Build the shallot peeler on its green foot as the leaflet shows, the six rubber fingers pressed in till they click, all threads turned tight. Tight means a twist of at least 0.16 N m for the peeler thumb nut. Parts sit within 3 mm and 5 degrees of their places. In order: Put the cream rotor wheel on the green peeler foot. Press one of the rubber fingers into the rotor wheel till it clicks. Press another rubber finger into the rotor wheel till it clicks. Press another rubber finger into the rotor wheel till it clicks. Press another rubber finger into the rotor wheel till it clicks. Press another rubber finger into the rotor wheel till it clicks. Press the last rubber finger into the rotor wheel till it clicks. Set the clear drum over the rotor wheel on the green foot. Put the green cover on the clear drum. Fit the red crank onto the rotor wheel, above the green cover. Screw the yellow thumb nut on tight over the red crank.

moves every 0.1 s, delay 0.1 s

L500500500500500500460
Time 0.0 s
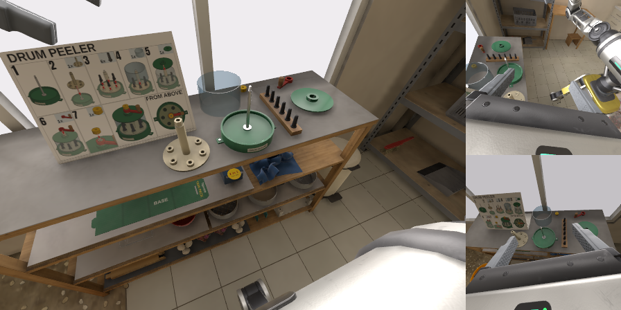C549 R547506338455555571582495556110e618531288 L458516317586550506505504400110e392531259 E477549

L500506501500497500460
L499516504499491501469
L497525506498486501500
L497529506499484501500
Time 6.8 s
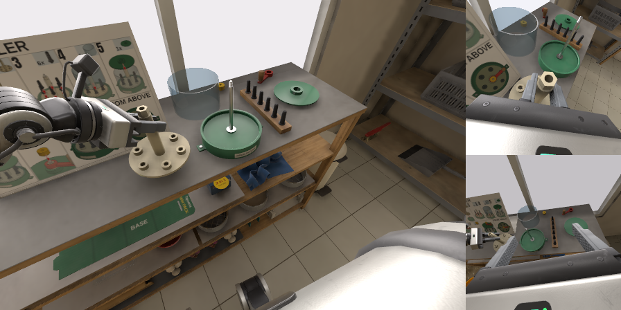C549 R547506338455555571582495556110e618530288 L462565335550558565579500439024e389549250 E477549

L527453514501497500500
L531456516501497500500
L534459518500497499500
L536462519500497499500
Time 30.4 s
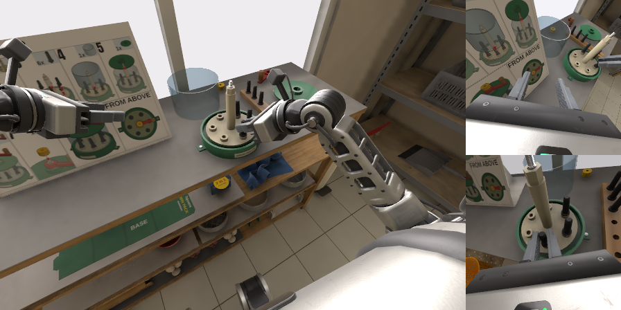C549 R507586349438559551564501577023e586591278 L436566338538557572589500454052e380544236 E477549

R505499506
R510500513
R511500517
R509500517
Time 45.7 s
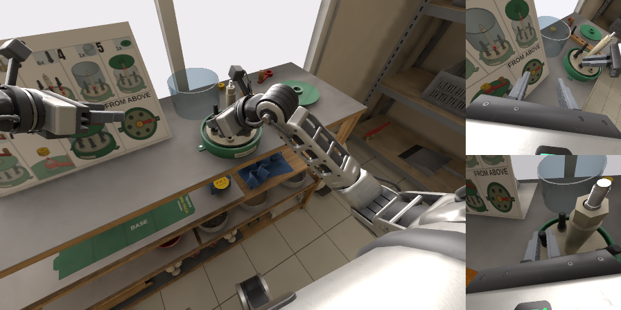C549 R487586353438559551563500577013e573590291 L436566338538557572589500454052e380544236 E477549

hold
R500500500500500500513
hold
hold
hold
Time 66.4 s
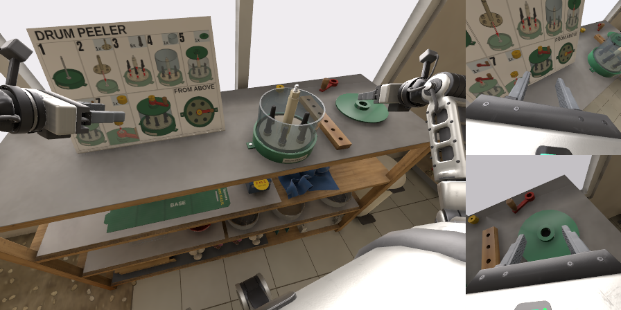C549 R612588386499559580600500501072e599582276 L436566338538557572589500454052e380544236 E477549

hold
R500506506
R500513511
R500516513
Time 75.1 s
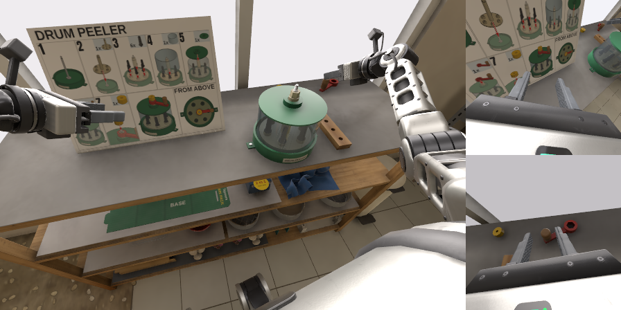C549 R589586418470556577593500536046e590566306 L436566338538557572589500454052e380544236 E477549

hold
R498508504
R497516509500500499500
R496518512
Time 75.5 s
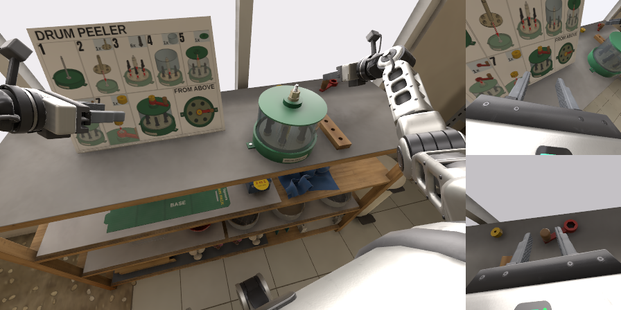C549 R589588419471556577594500535046e589566306 L436566338538557573589500454052e380544236 E477549

R497517511
R497517510
R497516509
R498509505
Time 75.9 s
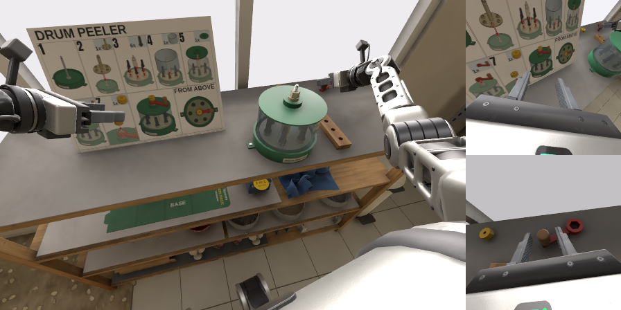C549 R587597424471556577594500535046e583563313 L436566338538557572589500454052e380544236 E477549

R499503502
hold
R500500500500500500460
R500500500500500500460
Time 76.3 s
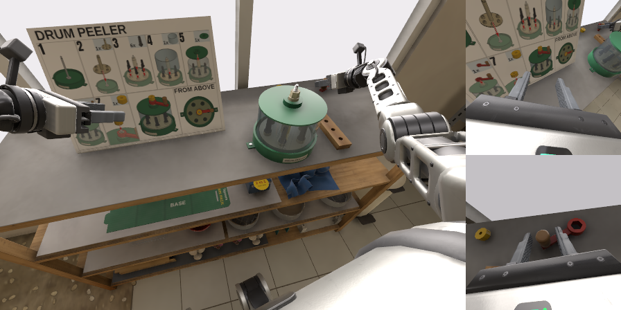C549 R587598425471556577594500535045e582562313 L436566338538557572589500454052e380544236 E477549

R500500500500500500460
R500500500500500500490
R500500500500500500490
R500500500500500500490
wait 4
R498489498
R494477494500498500500
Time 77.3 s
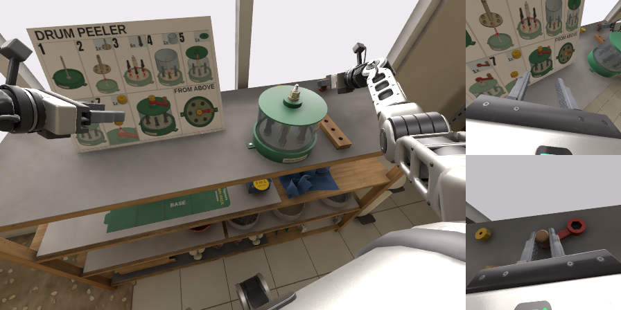C549 R587597425471556577594500535022e582562313 L436566338538557572589500454052e380544236 E477549

R485468485500495500500e512512484
R475465476500493500500e514516480
R470464470500493500500e515515479
R467465468500492501500
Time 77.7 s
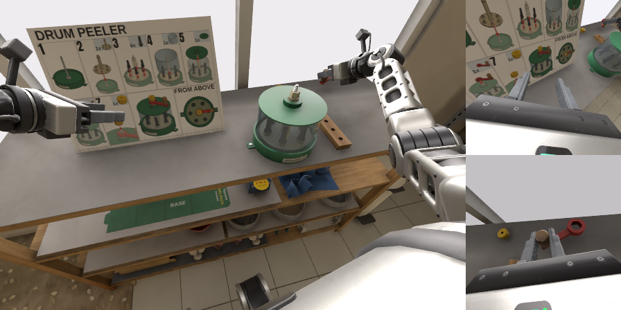C549 R579583417466557575591499542022e589569305 L436566338538557572589500454052e380544236 E477549

R467467466500492501500
R468468464500492500500
R469470461500491500500e510504487
R471471459500491501500e508504489
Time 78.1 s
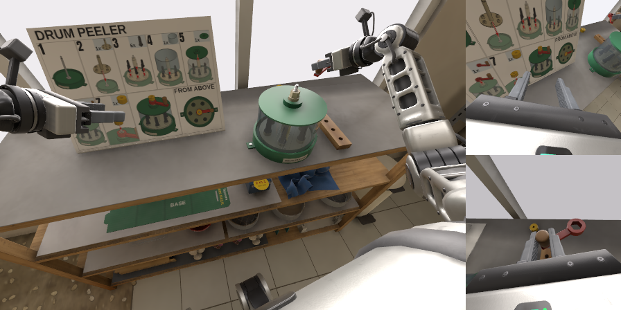C549 R566571404459556572586499550022e593571299 L436566338538557572589500454052e380544236 E477549

R472473457499492501500e508503489
R473474456499492500500
R473475455500492500500
R474476454500492501500
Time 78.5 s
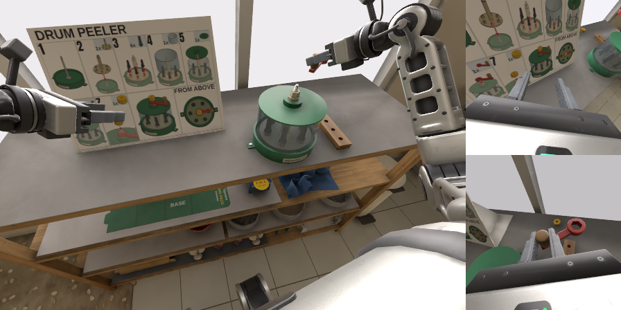C549 R553557383450557565579499561022e598572293 L436566338538557572589500454052e380544236 E477549

R476477453500492501500
R476478452500491500500
R476480451500491500500e500501499
R475484451499492501500
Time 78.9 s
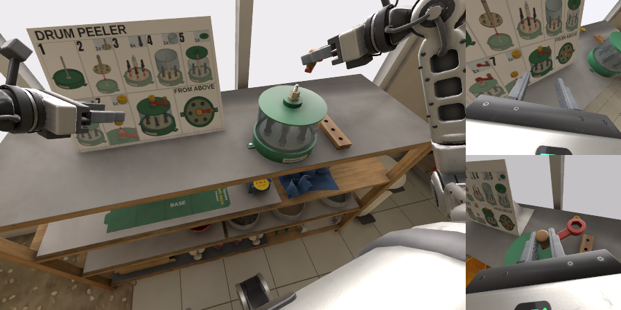C549 R542548362442557559571499570022e600572291 L436566338538557572589500454052e380544236 E477549

R475491450499492501500
R476499452500492500500
R483511465500493500500
R490519480499494501500
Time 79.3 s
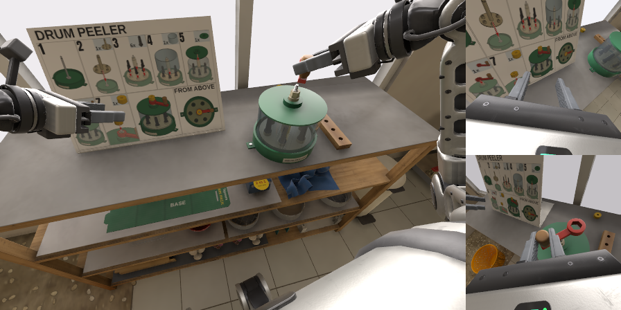C549 R532545341436557552563499578022e599575288 L436566338538557572589500454052e380544236 E477549

R495514491
R499505498500499500500
hold
hold
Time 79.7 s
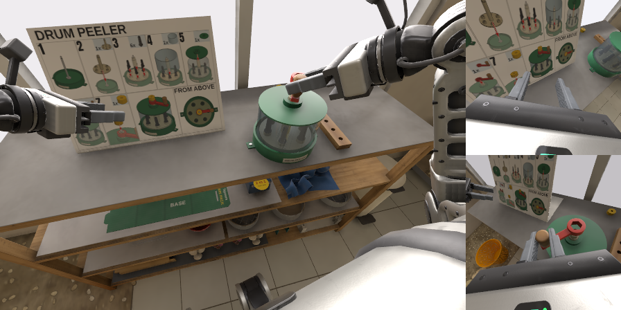C549 R530550338434557549560500580022e598579285 L436566338538557572589500454052e380544236 E477549

R500506501
R501512502501500500500
R501513501
R500512500
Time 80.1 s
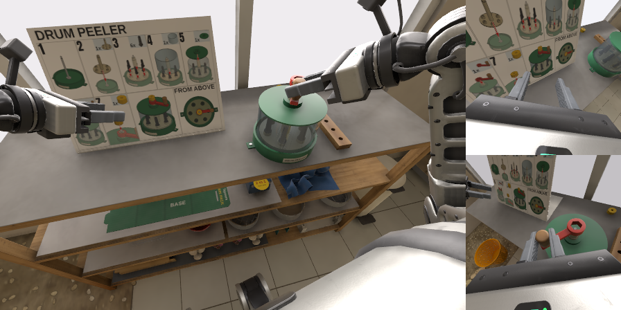C549 R530554338434556550560500580022e597582281 L436566338538557572589500454052e380544236 E477549

R500511500
R500510500
R500509500
R500508500
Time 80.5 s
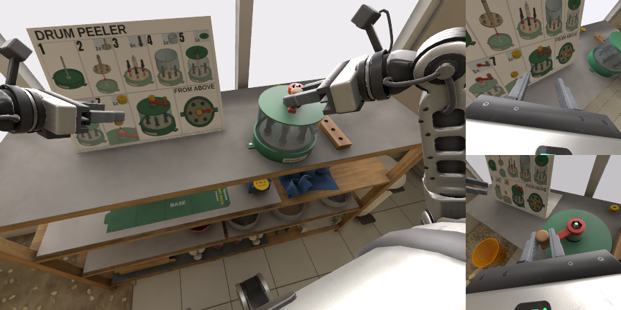C549 R530558338434556550560500580022e596584278 L436566338538557572589500454052e380544236 E477549

R500505500
hold
hold
R500500500500500500508
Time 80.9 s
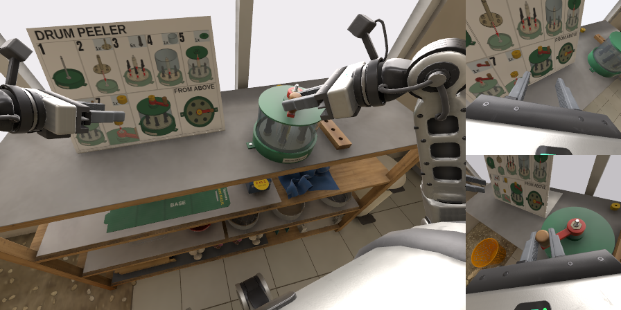C549 R530560338434556550560500580022e595585276 L436566338538557572589500454052e380544236 E477549

hold
R505500499
R515500497
R523500498
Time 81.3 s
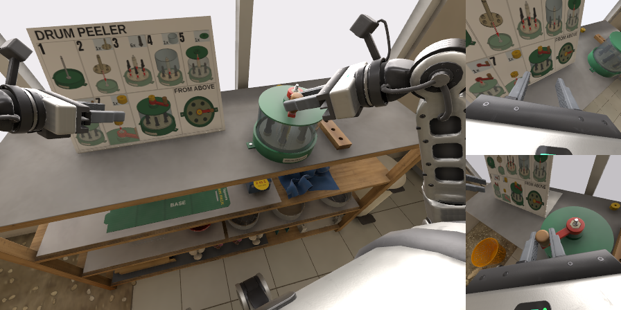C549 R532560338434556549560500580023e596585275 L436566338538557572589500454052e380544236 E477549

R526500501500500500500
R527500506500500500500
R526500511500500500500
R524500516
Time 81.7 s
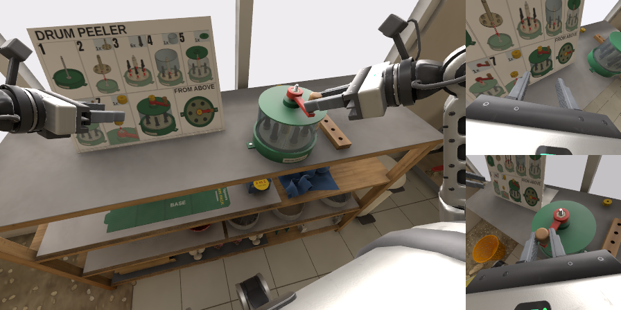C549 R544560339432556548558501581023e597585271 L436566338538557573589500454052e380544236 E477549

R521501519501500499500
R519501522
R515501524500500500500e501494512
R511500525500500500500
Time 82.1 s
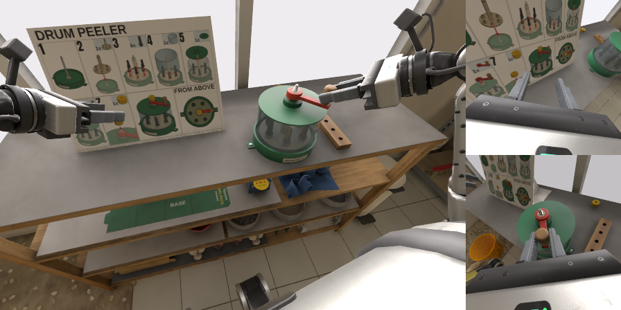C549 R551560346432556547557500582023e599583272 L436566338538557573589500454052e380544236 E477549

R507500526
R504500527501500500500
R500500526
R498500519
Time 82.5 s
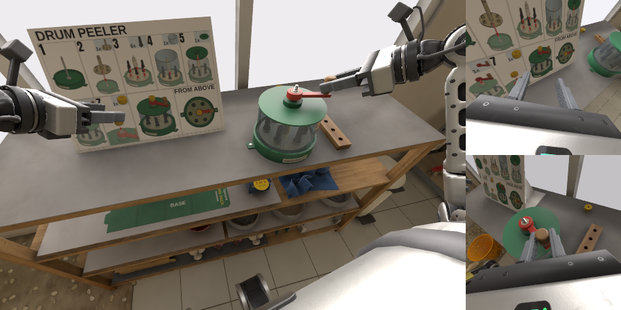C549 R554560357431556546556500583023e600580279 L436566338538557573589500454052e380544236 E477549

R498500509
hold
hold
hold
R501500500500500500519
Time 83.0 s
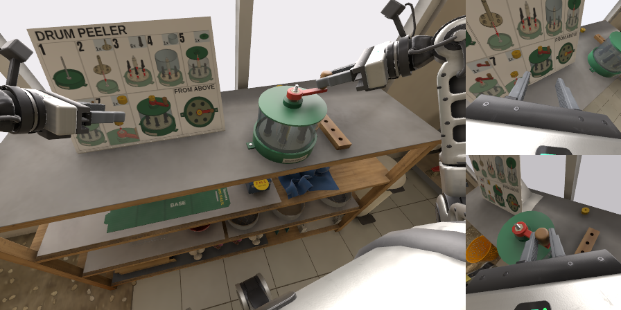C549 R553560361431556547556500583022e600578282 L436566338538557572589500454052e380544236 E477549

hold
R500500500
hold
R502494498 L502499494
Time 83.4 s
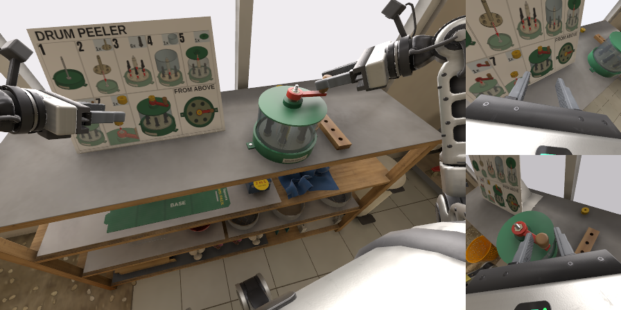C549 R554560361431556547556500583041e600578282 L436566338538557572589500454052e380544236 E477549

R507484495 L507496484
R502476497500501500500 L512493473
R489471506499504499500 L516491463
R479474512499506499500 L515491461
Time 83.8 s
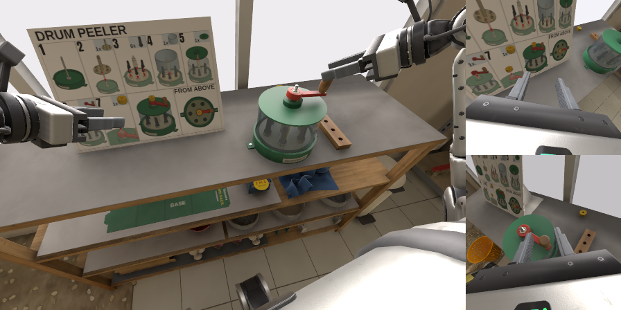C549 R554553360432556547557500582041e602575284 L440564329538557573589500454052e379543232 E477549

R477481514499506500500e500482521 L513492468
R482490511499504500500 L509495480
R492496506 L504498492
L501500498
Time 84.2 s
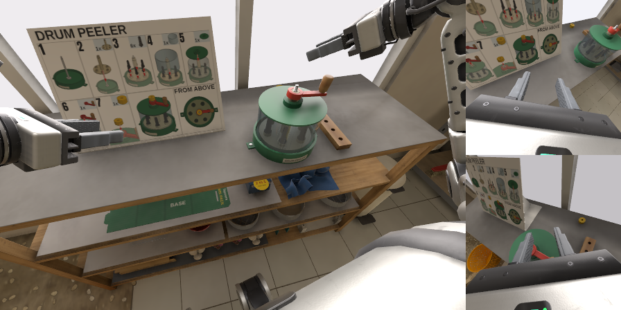C549 R546546365437558551563501578041e603566293 L445561317538557573589500454052e377542224 E477549

R500500500
hold
B500500498
B500500492
B500500484
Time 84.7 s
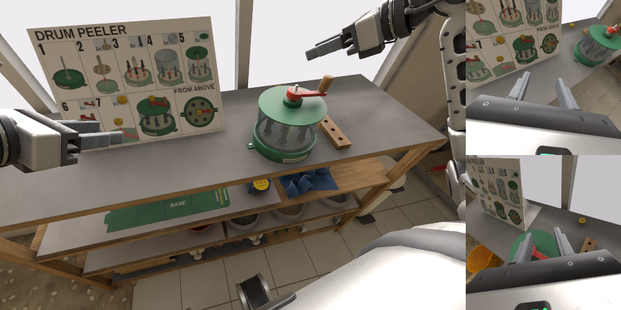C549 R546546365436558551563501578041e603566292 L445561317538557572589500454052e377542225 E477549

B500500476
R501500500 B500500468
B500500461
L501500500 B500500454
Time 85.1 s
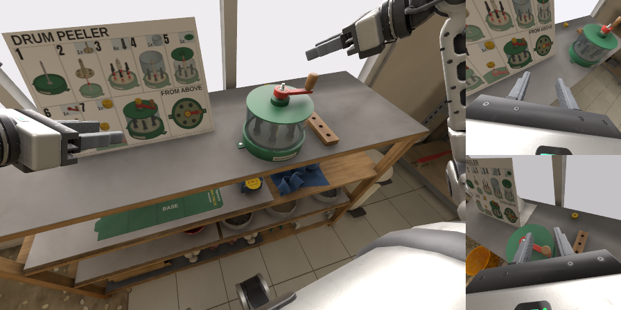C549 R546546365436558551563501578041e604567291 L445561317538557572589500454052e377542226 E477549

R501500499 B500500447
L501500500 B500500440
B500500435
B500500431
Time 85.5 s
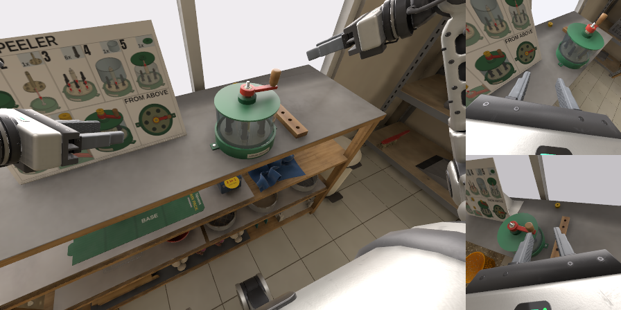C549 R546545365436558551563501578041e605567290 L445561317538557572589500454052e377542228 E477549

B500500427
R501500500500501500500 B500500423
B500500420
B500500419
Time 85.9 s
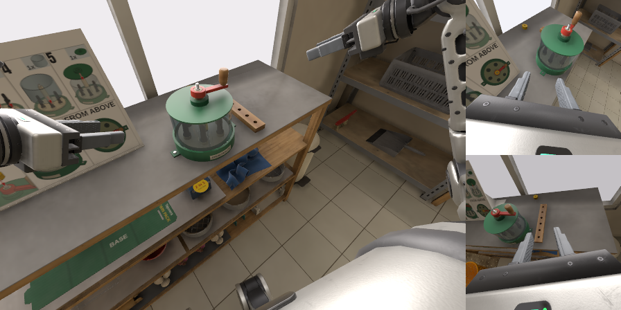C549 R546546365437557552563501577041e603567292 L445561317538557572589500454052e377542224 E477549

L500500501 B500500418
B500500418
B500500419
B500500421
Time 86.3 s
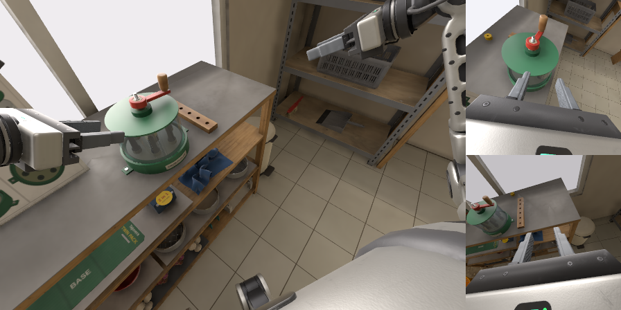C549 R546546365437557552564501577041e605567289 L445561318538557572589500453052e377542229 E477549

B500500423
B500500426
B500500431
B500500436
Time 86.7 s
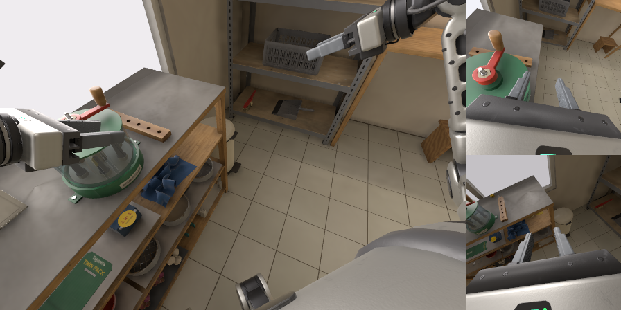C549 R546546365437557552564501577041e605567290 L445561318538557572589500454052e377542228 E477549

R499500500 B500500441
L500499499 B500500447
B500500454
R499500500 B500500461
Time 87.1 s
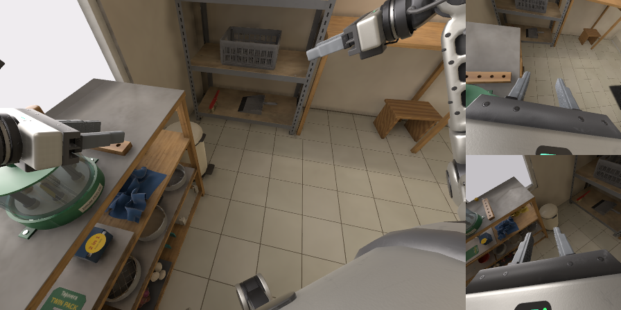C549 R546546365437557552564501577041e604567291 L445561318538557572589500454052e377542226 E477549

L499500500 B500500468
B500500476
B500500484
R499500501500499500500 L499500499 B500500493
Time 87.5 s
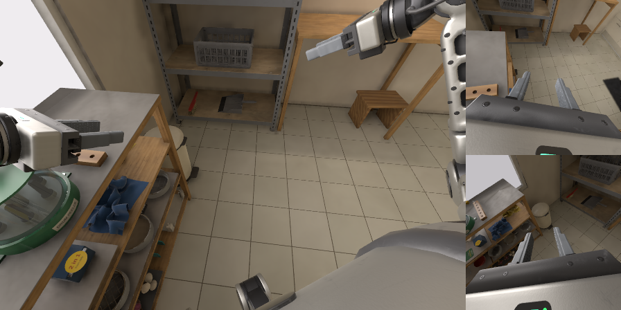C549 R546546365437557552564501577041e603567292 L445561318538557572589500454052e377542225 E477549

B506500498
B518500500
B533500500
B546500500
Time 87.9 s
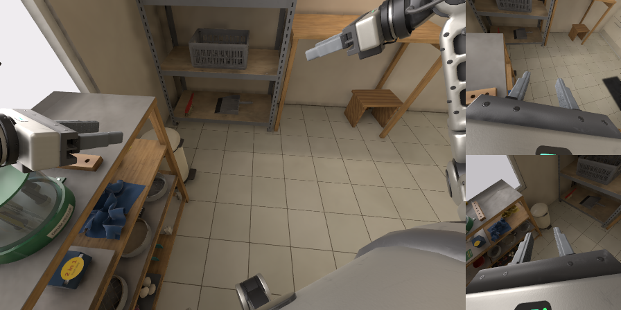C549 R546545365436557551563500578041e602567295 L444561317538557573589500454052e376542226 E477549

R499501501 B554500500
L500501501 B555500500
B550500500
B541500500
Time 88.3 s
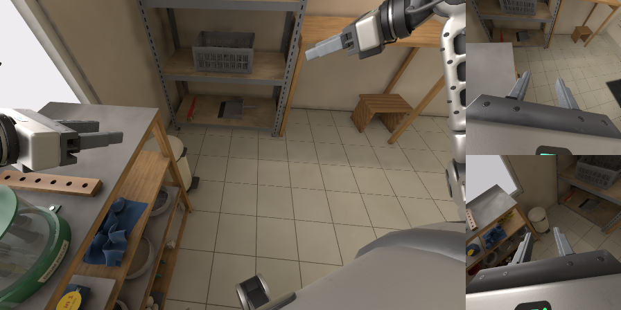C549 R546546365436558551563501578041e602567295 L445561317538557572589500454052e376542226 E477549

B528500500
B512500500
hold
hold
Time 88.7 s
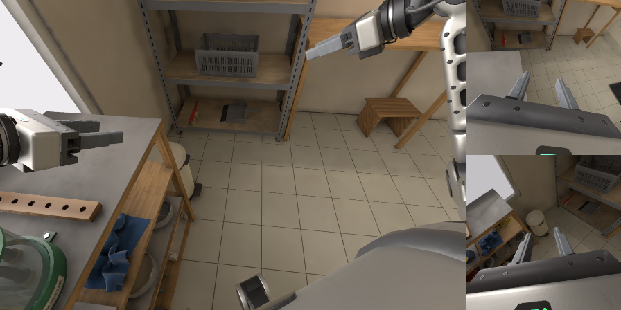C549 R546546365436558551563501578041e603566292 L445561317538557572589499453052e377542224 E477549

R500500500 L487503500497498501500 B501500500
L472507501493496501500
L458510501489494502500
L450511500487493502500
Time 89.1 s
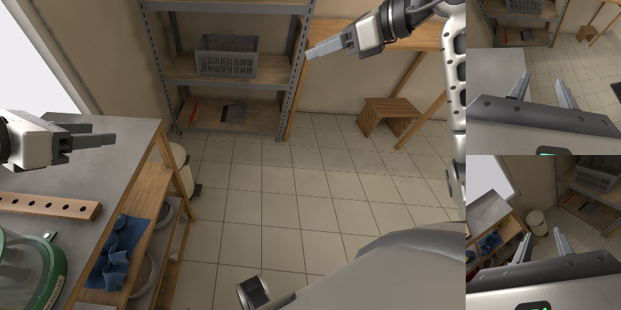C549 R546546365436557551563501578041e603567293 L439563317536561571590498456052e376541222 E477549

L446512499487492502500
L445513498486492503500
L445513496486492503500
L446513495486493503500
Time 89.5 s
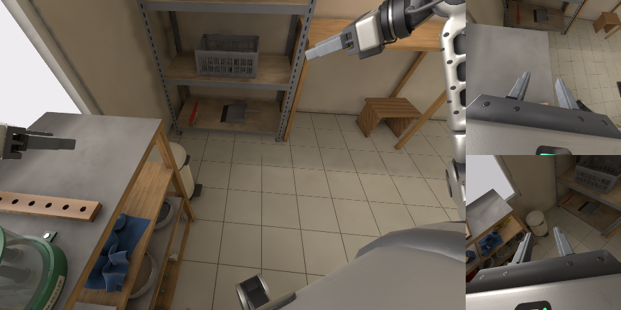C549 R546546365436557551563501578041e603567293 L416568317526576560594494468052e375538218 E477549

L446513493486492503500
L447513492486492503500
L447513489486492503500e500495505
L447513486486492503500e500494505
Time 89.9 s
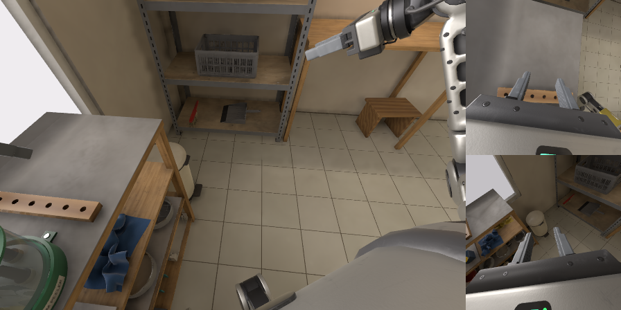C549 R546546365436557551563501578041e603567293 L389574314516589543598492482052e375536219 E477549

L448512483487492503500
L450513479487492503500
L452513474486492504500
L455513470486492503500
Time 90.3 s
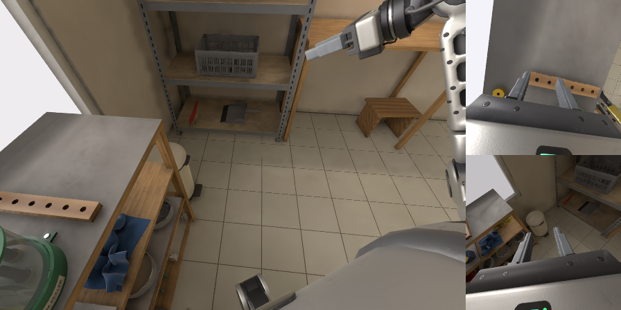C549 R546546365436557551563501578041e603567293 L367580305508596526600493495052e375535221 E477549

L456515469486492503500
L459518470486493503500
L468519476489494503500
L479518484492495502500
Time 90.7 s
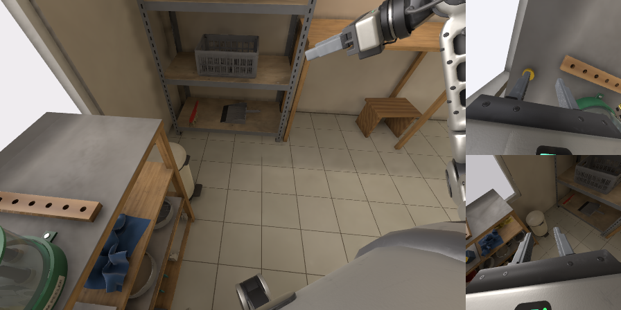C549 R546546365436557551563501578041e603567293 L349587292502600506600497507052e376536223 E477549

L490512492495498501500
hold
L500500500500500501500
hold
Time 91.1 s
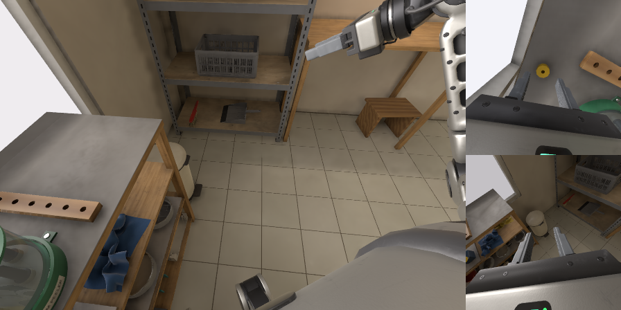C549 R546546365436557551563501578041e603567293 L345591289501600500599499510052e376536225 E477549

L500500500
L500502500
L499508500500499500500
L499514501
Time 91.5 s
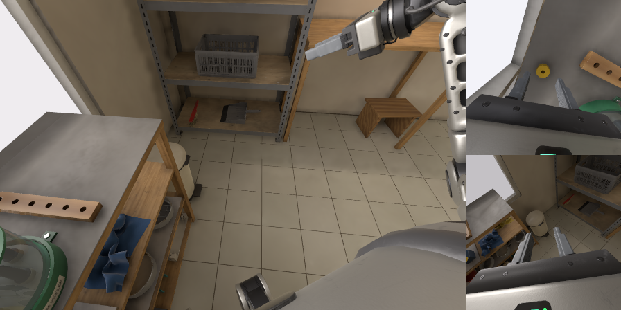C549 R546546365436557551563501578041e603567293 L344592289501600500599499511052e376537224 E477549

L500518501
L500518501
L500518500
L500516500
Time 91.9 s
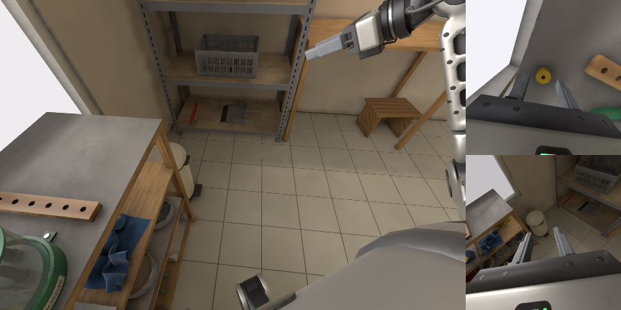C549 R546546365436557551563501578041e603567293 L344599289501600500599499511052e377539225 E477549

L500509500
hold
L500500500
L500500500500500501460
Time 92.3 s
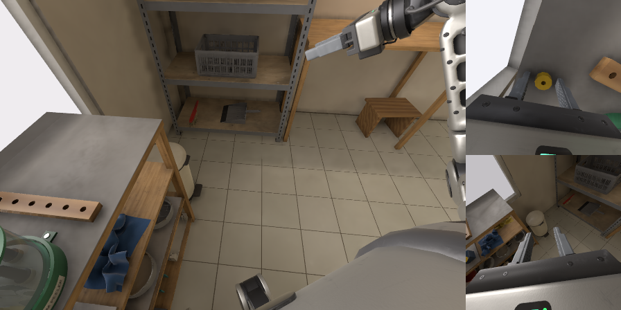C549 R546546365436557551563501578041e603567293 L344603289501600500599499511052e377540226 E477549

L500500500500500501460
L500500500500500500460
L500500500500500500490
L500500500500500500490
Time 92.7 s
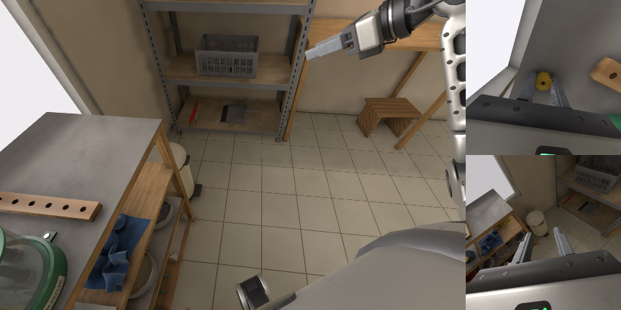C549 R546546365436557551563501578041e603567293 L344603290500600500599500511030e377540225 E477549

L500500500500500500490
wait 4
L502489499500498500500
L505477499500495500500
L513467498500489500500
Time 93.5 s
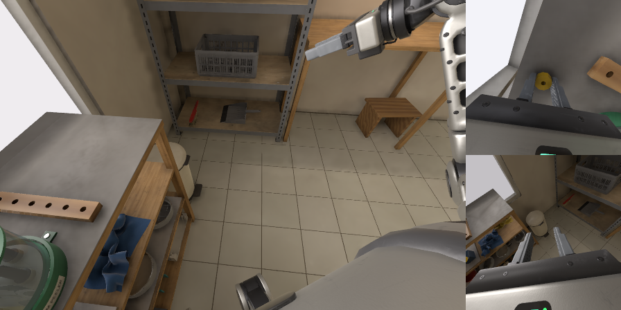C549 R546546365436557551563501578041e603567293 L345598289500600500599500515030e376539224 E477549

L521462495500484499500
L527460493500482499500
L531461491500481500500
L534465488500481500500
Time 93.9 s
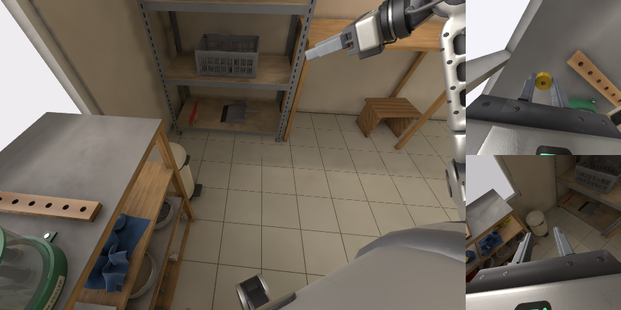C549 R546546365436557551563501578041e603567293 L356581286500600501592500540030e375534217 E477549

L536468485500481499500
L537472482499481499500
L538474480499481499500
L539477479500482499500
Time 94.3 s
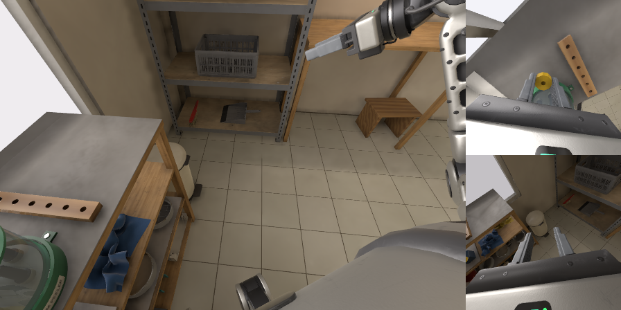C549 R546546365436557551563501578041e603567293 L370569280499600500579500561030e375531211 E477549

L540478478500482499500
L540479477500481499500
L540480476499481499500
L541482476499481499500
